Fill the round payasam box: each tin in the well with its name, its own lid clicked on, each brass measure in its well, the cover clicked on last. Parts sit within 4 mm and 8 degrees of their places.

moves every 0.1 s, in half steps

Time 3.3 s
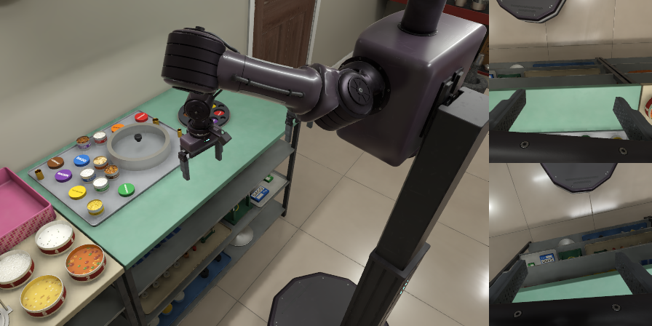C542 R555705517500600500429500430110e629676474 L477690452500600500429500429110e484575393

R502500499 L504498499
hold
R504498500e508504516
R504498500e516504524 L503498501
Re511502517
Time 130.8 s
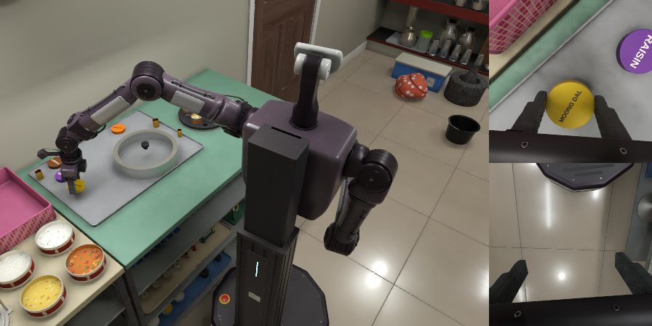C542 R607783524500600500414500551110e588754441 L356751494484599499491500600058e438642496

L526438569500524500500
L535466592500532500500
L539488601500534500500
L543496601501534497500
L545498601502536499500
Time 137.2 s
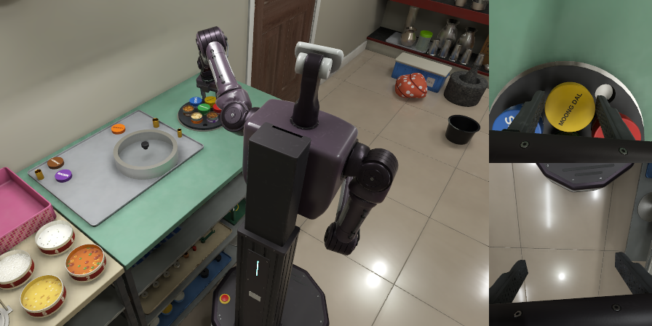C542 R607783524500600500414500551110e588754440 L470755642506599514592500461063e477644562

hold
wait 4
L500498496
hold
L499498496
hold
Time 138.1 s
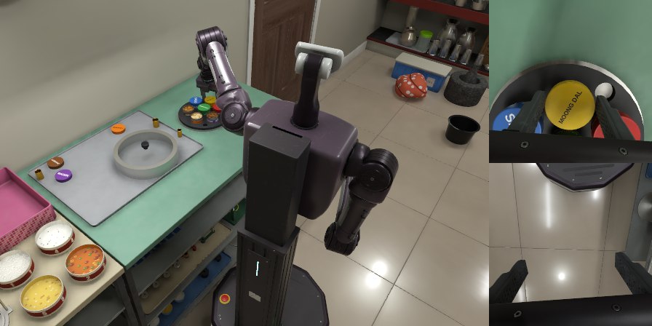C542 R607783524500600500414500551110e588754440 L469755641506599514592500462063e477644562

hold
L501472497
L498444494500498500500
L478426481502492499500
L455426466502484499509
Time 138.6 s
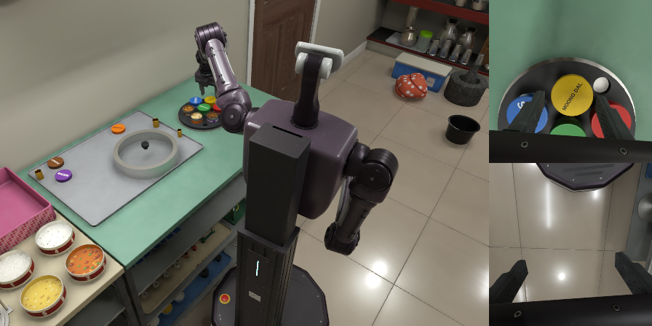C542 R608784524500600500414500551110e588754440 L467745640506599515593500464063e476638558

L430452452502476499500
L414482443502470499500
L408498439502468499500
L408498439502468499500
L407498437503468501500
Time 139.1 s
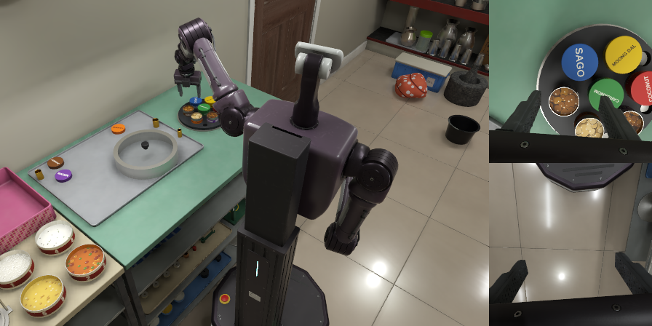C542 R607783524500600500414500551110e588754440 L444739625502598518600499491072e465631544

L407496437504468500500
L407496437504466500500
L407498437503466501500
L407500437503468501500
L405498438503468501500
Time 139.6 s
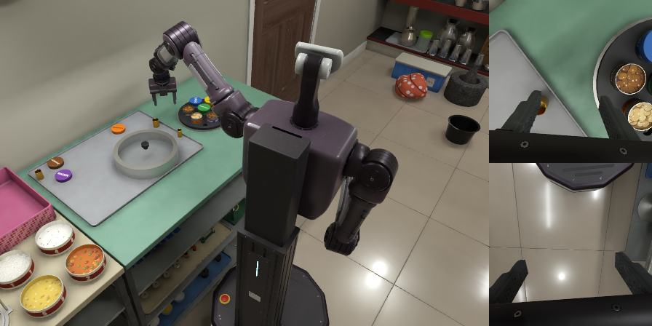C542 R607783524500600500414500551110e588754440 L418739608496598521597500522072e456630533

L405498438503466501500
L407498437503468501500
L407496437503468503500
L407496437503468503500
L407498437503468503500
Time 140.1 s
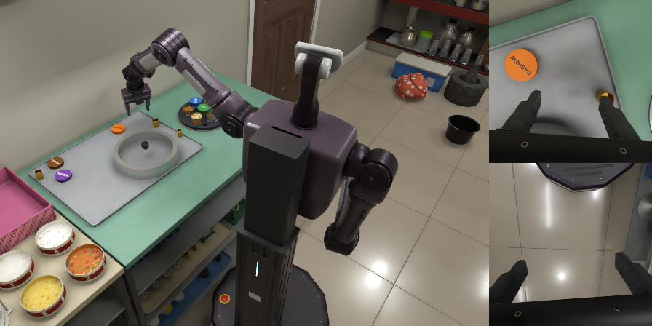C542 R607783524500600500414500551110e588754441 L392739591488597522586500552072e449633524

L407498437501466502500
L407498437501466502500
L407498435503468503500
L407498435503468503500
L407496435501468504500
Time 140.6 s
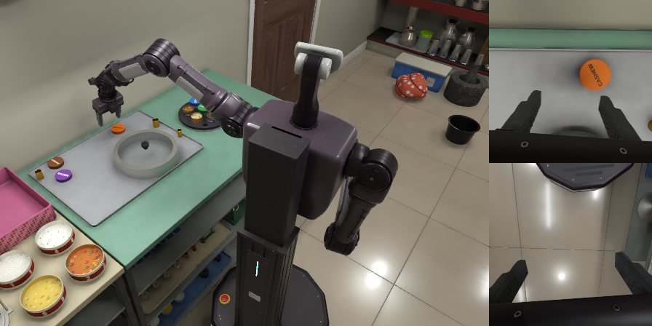C542 R607783524500600500414500551110e588754441 L366739573480596518565499576072e442640520

L407498435501468504500
L409502436501468504500
L420520443501470504500
L435540452501476504500
L461546472501486504500
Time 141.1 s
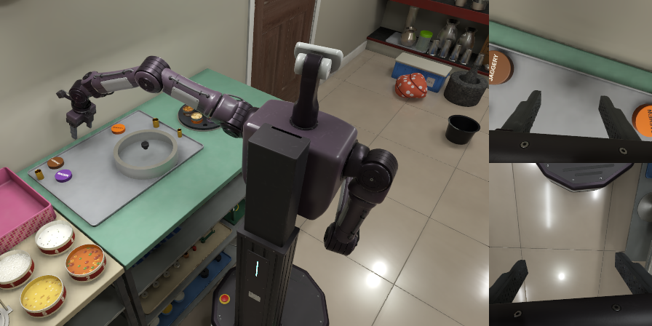C542 R607783524500600500414500551110e588754441 L343743558473595513541499591072e434654519

L485540489499494503500
L499522496
hold
hold
hold
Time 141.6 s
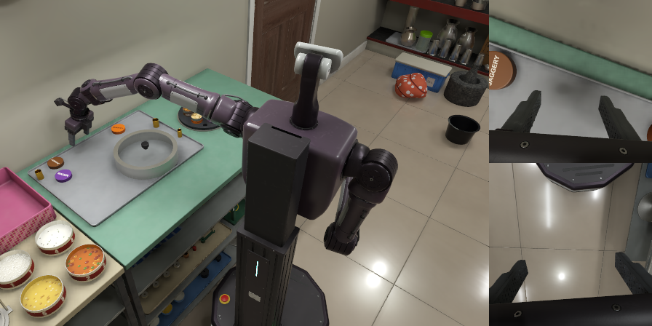C542 R608783524500600500414500551110e588754441 L341749556472595511539500592072e433659520

B499500500
B491501500
B476503500
L497500493502500499500 B461505500
B451506501
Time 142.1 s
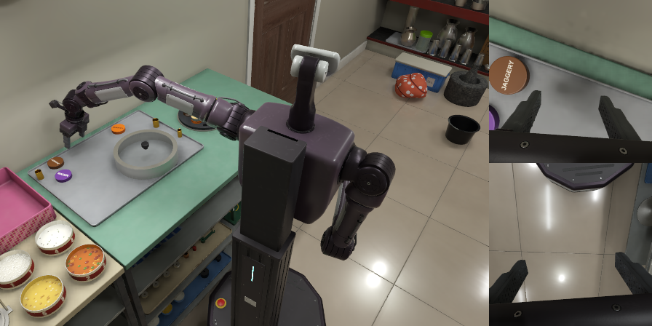C542 R602784517500600500414500551110e582754433 L335749550471595511539501592072e427659512

B449506501
B455505500
B467504500
L508494505 B483502500
hold
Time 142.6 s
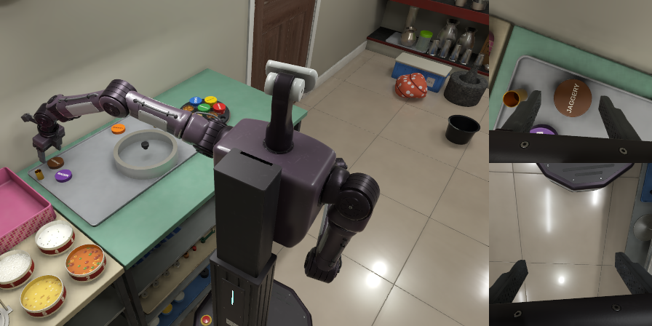C542 R588783499500600500414500551110e569754416 L321749531472595512539499592072e414659495

hold
hold
hold
hold
hold
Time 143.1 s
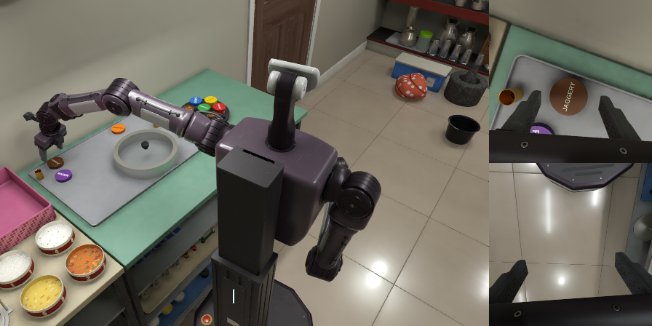C542 R589784500500600500414500551110e569754417 L322749532472595512539500592072e414659496

hold
L504498499
hold
hold
L501510497
